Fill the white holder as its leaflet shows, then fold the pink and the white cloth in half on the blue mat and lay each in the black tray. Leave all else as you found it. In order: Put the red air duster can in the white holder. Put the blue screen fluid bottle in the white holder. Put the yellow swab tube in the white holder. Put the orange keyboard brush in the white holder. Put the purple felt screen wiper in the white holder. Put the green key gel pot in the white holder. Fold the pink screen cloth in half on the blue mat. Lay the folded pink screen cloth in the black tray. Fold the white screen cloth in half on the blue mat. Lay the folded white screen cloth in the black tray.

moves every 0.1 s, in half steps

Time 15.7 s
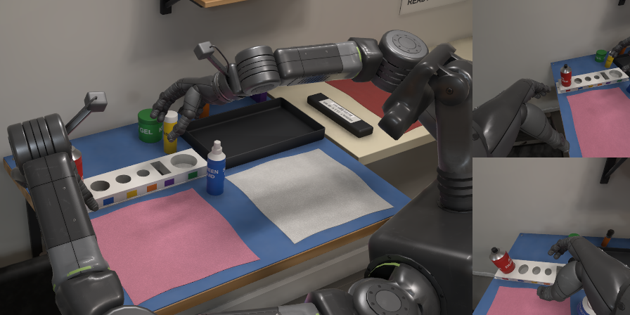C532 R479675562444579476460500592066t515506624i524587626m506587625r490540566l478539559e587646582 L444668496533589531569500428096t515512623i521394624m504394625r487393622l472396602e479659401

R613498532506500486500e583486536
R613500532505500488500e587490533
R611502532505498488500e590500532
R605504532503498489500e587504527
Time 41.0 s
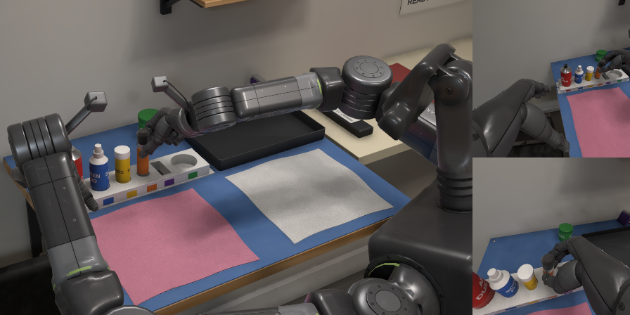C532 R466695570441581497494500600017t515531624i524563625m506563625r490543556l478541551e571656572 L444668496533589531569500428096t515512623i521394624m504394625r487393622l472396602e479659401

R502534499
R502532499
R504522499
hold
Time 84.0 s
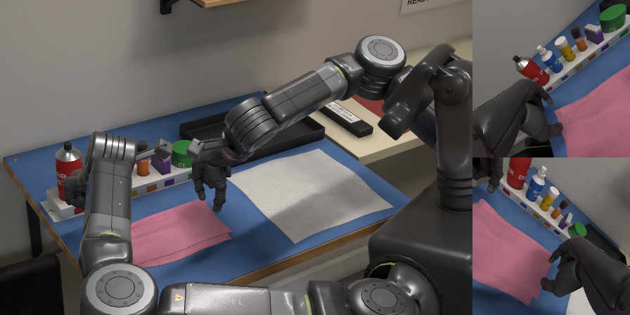C532 R500703539505600491442510581017t515524624i516569625m506543574r490541566l479539559e574645572 L450702523501600502552501415026t515482624i515425625m506457574r490460566l478461560e474664423

R529506450488500493500t501508498i501492498m500501500r500500499l500500499
R521514465490500495500t499497501i499504501m500500501r500500501l500500501
R513526482i499503501
R508534491 L502496501
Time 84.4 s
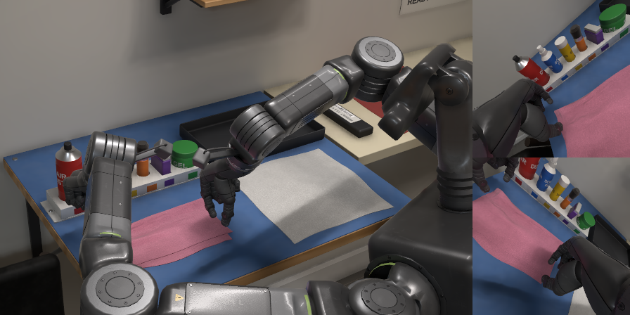C532 R504706531508599485443517580014t515526624i515568625m506543574r490540566l479539560e573646572 L450702523501600502552501415026t515482624i515425625m506457574r490460566l478461560e474664423

R505534496t500498500
R503524497
R504514493
R506504486
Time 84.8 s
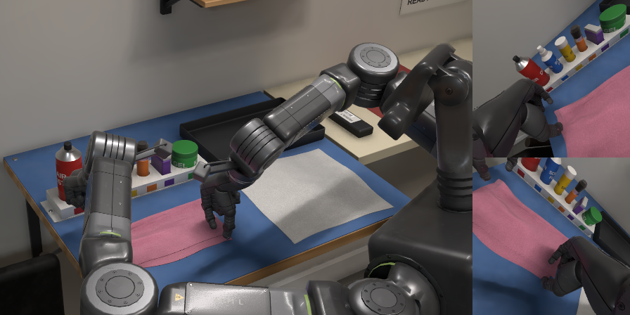C532 R504711531508599485443517580016t515525624i515569626m506543574r490540566l479539560e572649572 L450702523501600502552501415026t515482624i515425625m506457574r490460566l478461560e474663424

R508502479
R509502474
R509502474
R510498476i501498499
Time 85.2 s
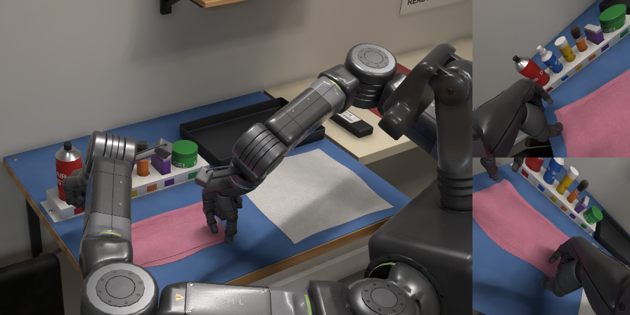C532 R505711527508599485443517580017t515524624i515571626m506543574r490540566l479539560e570649570 L450702523501600502552501415026t515482624i515425625m506457574r490460566l478461560e474664424

R508480485
R505458496e505476494
R498448513502500501500
R490454530505500503500
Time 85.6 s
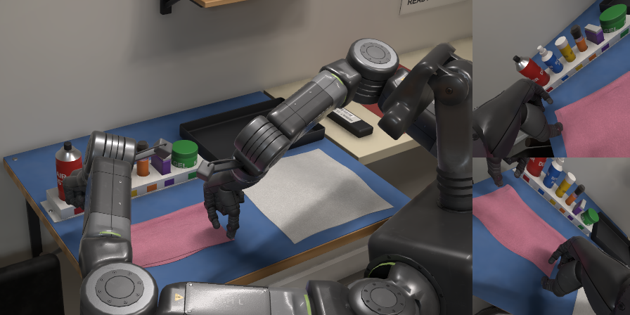C532 R505705525508599486443516580016t515524624i516568625m506543574r490540566l479539560e571645569 L450702523501600502552501415026t515482624i515425625m506457574r490460566l478461560e474663423

R478476552508500506500
R469488571511500509500
R464498583513500511500
R464498585515500510500e515502515
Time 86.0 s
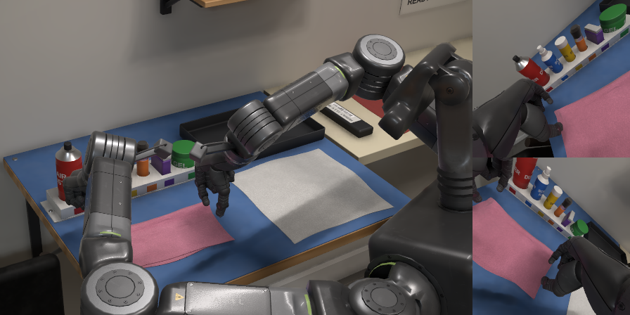C532 R499702538503600492442508581016t515524624i516568625m506543574r490540566l479539560e574644572 L450702523501600502552501415026t515482624i515425625m506457574r490460566l478461560e474663424

R471498573513500509500
R478496554510500507500
R487496529506500507500
hold
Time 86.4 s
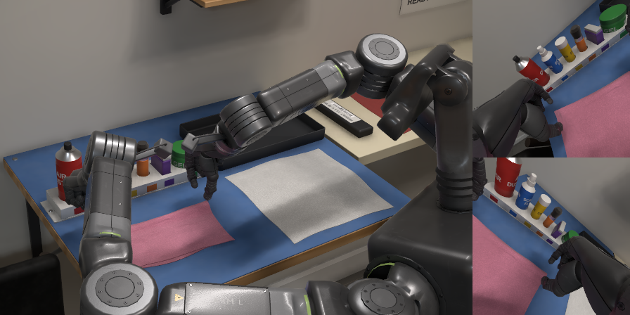C532 R494702550499600500442500581016t515524624i516568625m506543574r490540566l479539560e576645574 L450702523501600502552501415026t515482624i515425625m506457574r490460566l478461560e474664423

hold
hold
hold
R500508500496504501500t500496500i499505500 L501506504499502496500
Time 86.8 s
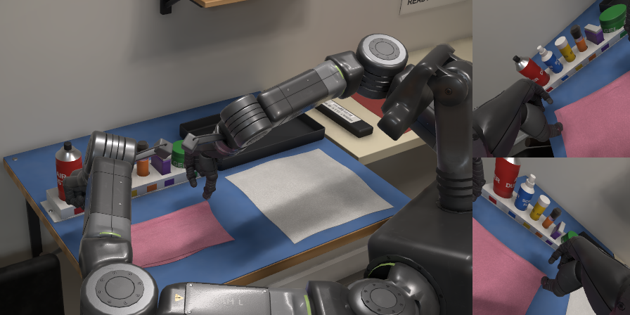C532 R494702550498600500442499582016t515524624i516569625m506543574r490540566l479539560e576645574 L450702523501600502552501415026t515482624i515425625m506457574r490460566l478461560e474664423

R497516497492510500500t500494500i499507500 L500516508498504492500e500502515
R494524495490514501500 L499524513497506490500
R494526495490514503500 L498526515497508490500
R496528495490512503500 L499526511496506493500
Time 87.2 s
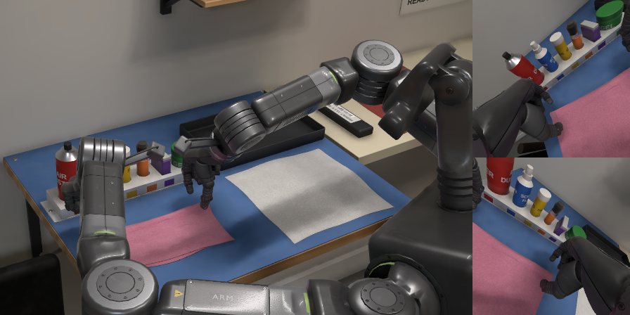C532 R492707549497600494449504586025t515519624i515575625m506543574r490540566l479539560e574648573 L450707525508600499548496413026t515482624i515425625m506457574r490460566l478461560e474665427

R497526497492510502500 L500524508496504495500
R499522498 L501522504499502496500
R502518499498502501500 L502518499
R502512499 L502510499
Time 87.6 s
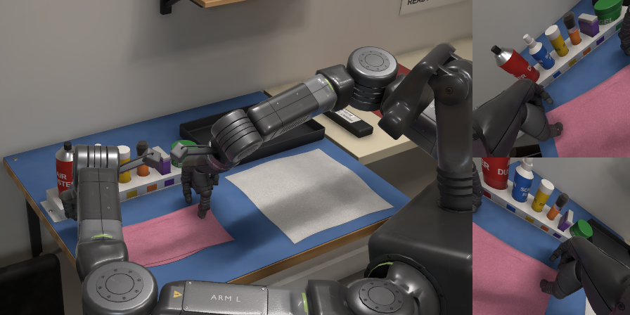C532 R492712548496599491452506588025t515519624i515575625m506543574r490540566l479539560e573651573 L449712526510599498547494412026t515482624i515425625m506457574r490460566l478461560e474667428

R502504501
Ri500500501
hold
hold
R504502499t500505500i500496500 L502500499t500496500i500505500
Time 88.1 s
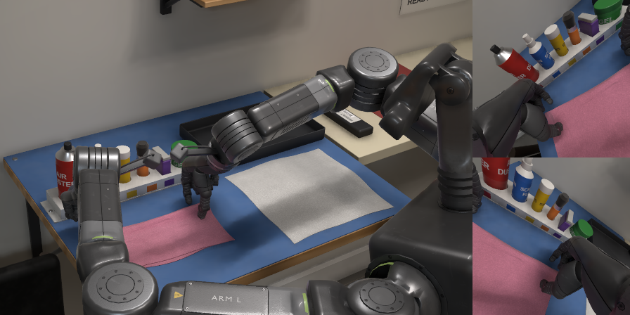C532 R492712549496599491452506588025t515519624i515574625m506543574r490540566l479539560e573652573 L449712526510599499547494412026t515482624i515425625m506457574r490460566l478461560e474667428

Ri500495500 L503500497
R505502496i500494500 L505500494t500496500
R507502494t500504500 Lt500496500i501506500
R508502491i500493499 L506500492t500496500
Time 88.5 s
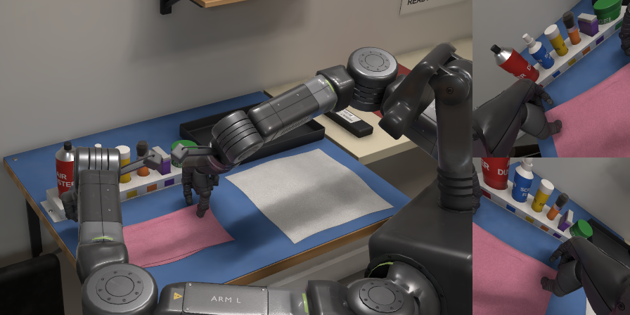C532 R492712548495600491452505588019t515524624i514573626m506543574r490540566l479539560e573652573 L450712525510600499547494412020t515477624i515428626m506457574r490460566l478461560e474668428

R508502491t500503500i500492499 Lt500496500i500506500
R508502491t500504500 L507500494t500496500i500507500
Ri501494500 L507500494t500496500i500507499
R506500492t500504500i501494500 L506500492t500496500i501508499
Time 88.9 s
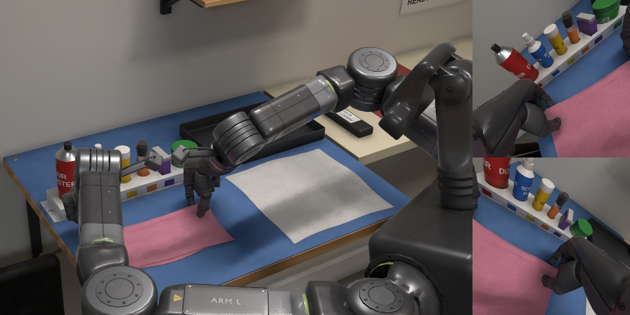C532 R493712548496600491453506588012t515529624i515569626m506543574r490540566l479539560e573652573 L450712524510600499547494412012t515472624i515433626m506457574r490460566l478461560e474668427

R506502492t500504500 L507500494t500496500i501507499
R506502492i501493499 L505500494t500496500
R506502492t500503500i501493499 L505498494t500497500i500505500
R506502492t500504500 L505498494t500496500i500504500
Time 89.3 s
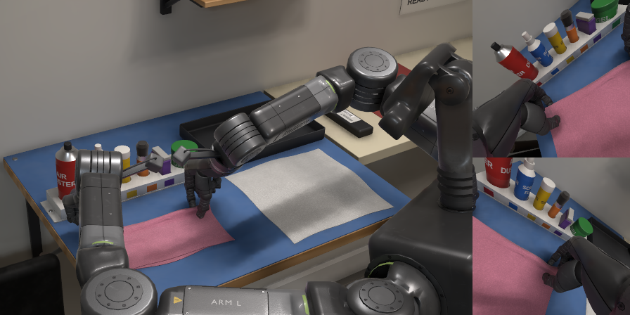C532 R493712546496600491452506588005t515533624i516564625m506543574r490540566l479539560e572652573 L451712523510599499547494412005t515468624i515438626m506457574r490460566l478461560e474668426

R506500492i500495500 L505498494t499496500i500505500
Rt500504500i500495500 Lt500496500i501506500
Rt500504500i501494500 Lt500496500i501506500
Rt500504500i501493499 Lt500496500i501507500
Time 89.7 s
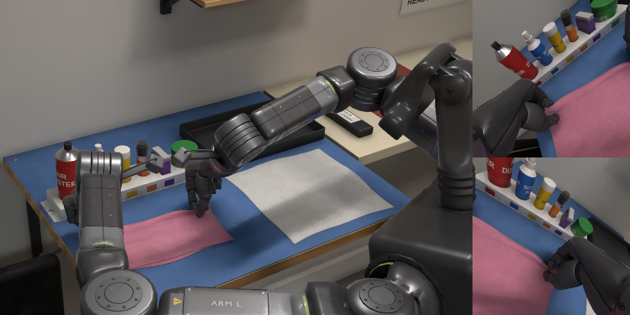C532 R493712546496600491452506588000t515537624i516561626m506543574r490540566l479539560e572651573 L451712523510599498547494412000t515463624i516444626m506457574r490460566l478461560e474668425

Rt500504500i501492499 Lt500496500i501507499
Rt500504500i501493500 Lt500495500i501507498
R504500499t500504500i501494500 Lt500495500i501507498
Rt499505500i501492498 Lt500494500i501504499
